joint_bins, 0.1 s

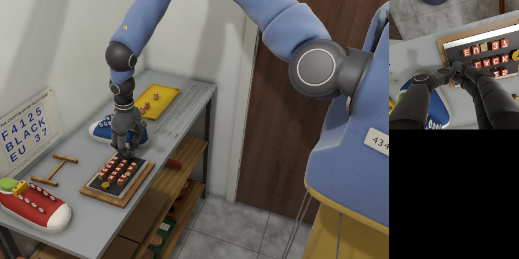R joints 29 123 -70 124 -46 5 102, 261 -754 888, 0 0 -100, 100 -3 0, 0, tips 0 -8 176, 15 5 177, -15 5 177. Torso joints 686. Base. Camera 856 -39 1670, -64 -47 -60, -61 80 2

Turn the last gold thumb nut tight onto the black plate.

131 127 127 128 126 127 163 0 128 128 128 128 128 128 128 128 128 128 128 128 128
